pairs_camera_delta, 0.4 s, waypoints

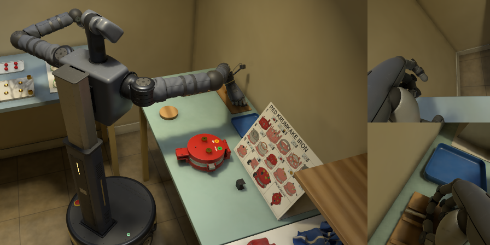R 317 -99 2074, 29 63 72, 35 63 -69, 3, tips 17 33 107, 20 59 108, 7 44 65, -9 41 58, -21 41 53. L -502 -466 2191, -4 75 66, -68 47 -57, 42, tips 15 -7 118, 15 -86 120, 7 -43 74, -10 -40 66, -21 -39 59. Base. Camera 1295, 4 -75 -66

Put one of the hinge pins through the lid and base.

R: position x=+1 y=-9 z=-35 rotation rx=-1.3 ry=-5.7 rz=-5.2 grip=-3 thumb thumb_x=+3 thumb_y=+16 thumb_z=-9 index index_x=+1 index_y=-15 index_z=-9 middle middle_x=+0 middle_y=+1 middle_z=-2 ring ring_x=+0 ring_y=+0 ring_z=-1 little little_x=+0 little_y=+1 little_z=-2 | L: position x=-1 y=+1 z=+0 grip=+1 thumb thumb_x=+0 thumb_y=+0 thumb_z=+0 middle middle_x=+0 middle_y=+0 middle_z=-1 ring ring_x=+0 ring_y=+0 ring_z=+0 little little_x=+0 little_y=+0 little_z=+0 | base forward=+0 left=+0 turn_left=+0.0
